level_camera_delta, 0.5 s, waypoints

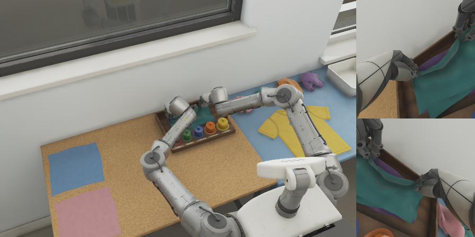R 129 1293 1264, 0 100 0, -38 0 93, 0, tips 25 82 120, 24 94 135, 6 93 136, -11 94 131. L -41 1292 1210, 0 100 0, 38 0 -92, 0, tips 21 -63 130, 26 -75 136, 6 -81 134, -11 -75 131. Base. Camera 1338, -1 73 68, 100 2 0

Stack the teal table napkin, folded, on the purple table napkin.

R495500512500500500500t497502499i500499500m500500500r500500500 L500500500t502479487i497525492m500500500r500500500 B500500500
